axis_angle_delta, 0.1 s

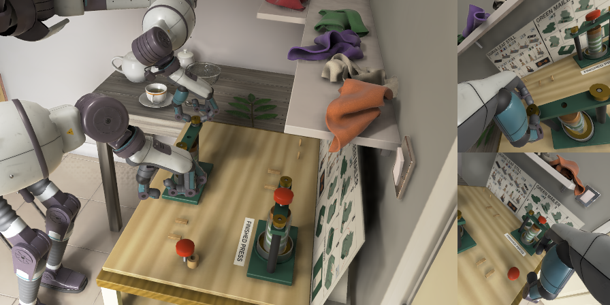R 687 -276 230, 2 1 -100, 93 37 2, 29, tips 24 24 134, 25 92 135, 8 54 93. L 621 105 189, 2 2 -100, -96 -29 -2, 13, tips 26 -34 133, 26 -80 135, 9 -56 87. Base. Camera 936 -907 841, -16 80 -58, 97 24 6

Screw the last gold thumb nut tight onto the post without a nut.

right position: 0.0 0.0 0.0; thumb: 0.0 0.0 0.0; index: 0.0 0.0 0.0; middle: 0.0 0.0 0.0
left position: 0.0 0.0 0.0; gripper: 0.0; thumb: -0.2 -1.0 -0.3; index: 0.2 1.0 -0.3; middle: 0.0 0.0 -0.1
base: 0.0 0.0 0.0
